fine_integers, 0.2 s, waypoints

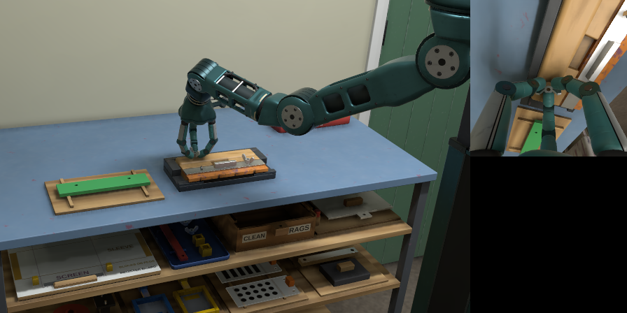R 389 -518 61, 0 1 -100, 13 99 1, 12, tips 0 -14 151, 11 7 151, -14 8 152. Base. Camera 883 921 772, -35 -83 -43, -93 36 7
38889,-51803,6136,-2037,-31333,-95,1190,0,-1375,15079,1150,664,15067,-1363,787,15154,0,0,0

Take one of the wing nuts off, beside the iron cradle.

38969,-51890,5820,-2039,-31356,-25,1213,0,-1475,15079,1250,664,15067,-1463,787,15154,7,0,4
